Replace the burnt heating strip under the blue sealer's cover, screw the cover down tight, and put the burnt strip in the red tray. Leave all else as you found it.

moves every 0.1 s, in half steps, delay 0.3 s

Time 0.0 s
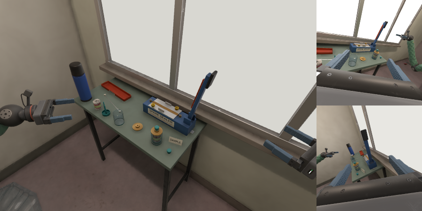C541 R594606336446507584584505554110e605698212 L411625384595507529530492405110e274652281

R500498497 L500498497
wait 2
Re494498499 Le502494503
Re491494497 Le503490500
R500500497e487494495 Le503490500
Re487492495 Le504490499
Re485490493 Le504488499
Re484486491 L500498497e505486497
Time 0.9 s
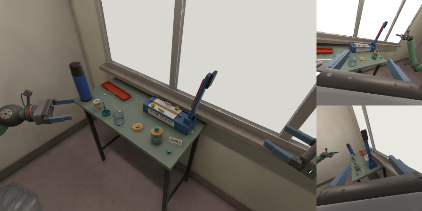C541 R594606336445507584584505554110e604697211 L411624384595507529530492405110e274651280

Re482486491 Le507484495
Re479484490 Le507484495
Re478482489 Le508484494
Re476480487 Le508482494
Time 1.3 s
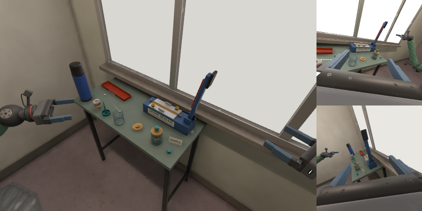C541 R594606336445507584584505554110e601695209 L411625384595507529530492405110e275649279

Re476478487 Le510482493
Re476478487 Le510482493
Re476478487 Le510482493
Re478476489 Le510482493
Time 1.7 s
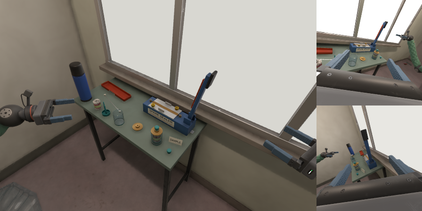C541 R594606336445507584584505554110e596692206 L411625384595507529530492405110e277646276

Re478474489 Le511482492
Re476474487 Le513482494
Re478474489 Le513482494
Re478474489 Le513482494
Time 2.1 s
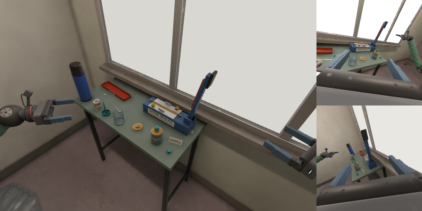C541 R594606336445507584584505554110e591687203 L411625384595507529530492405110e279643273

Re479474490 Le513482494
Re479472490 Le513482494
Re479472490 Le514482493
Re479472490 Le514482493
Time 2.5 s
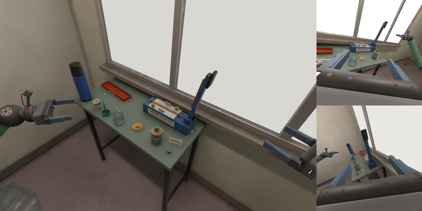C541 R594607336445507584584505554110e585681200 L411625384595507529530492405110e281639270

Re478472493 Le514482493
Re478472493 Le513480494
Re480470492 Le515480494
R502496499e481470494 Le515482494
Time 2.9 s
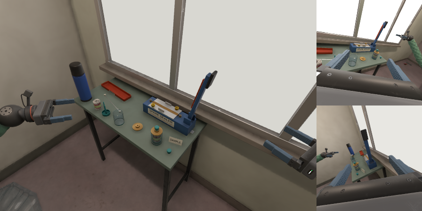C541 R594607336445507584584505554110e581675197 L411625384595507529530492405110e284636267

Re485476496 Le512486496
R500498497e491482497 L500496497e509488499
Re493486497 Le506490501
hold
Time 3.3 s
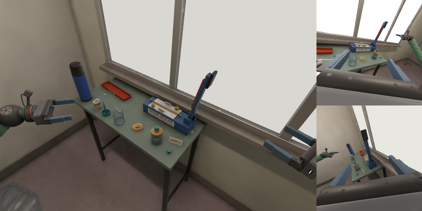C541 R594606336445507584584505554110e576669195 L411625384595507529530492405110e288632265

Re497492502 Le505494504
hold
hold
hold
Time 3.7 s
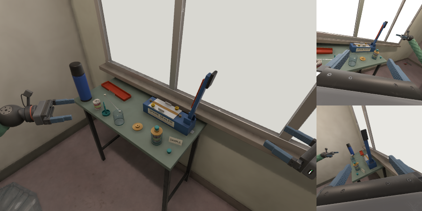C541 R594607336445507584584505554110e574666194 L411625384595507529530492405110e289630263

hold
hold
L521498510499502506460
L543502524499504513460
L557506533498506518460
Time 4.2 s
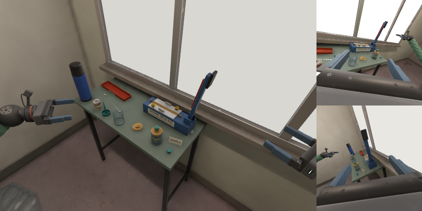C541 R594606336445507584584505554110e573665194 L411625384595507529530492405110e289629263

L562508537497506519460
L565508538498506521462e510464612
L563508534498506521500e538508590
L564506536498506521500e562542579
